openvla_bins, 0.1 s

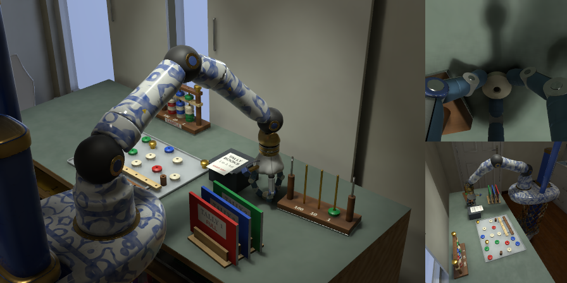R 167 160 1792, 2 87 49, -14 -48 86, 28, tips 0 -20 146, 19 11 146, -21 12 146. Base. Camera 1029, -1 -87 -49

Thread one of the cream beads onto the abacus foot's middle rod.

128 115 121 128 126 127 24 128 128 128 128 128 128 128 128 128 128 128 128
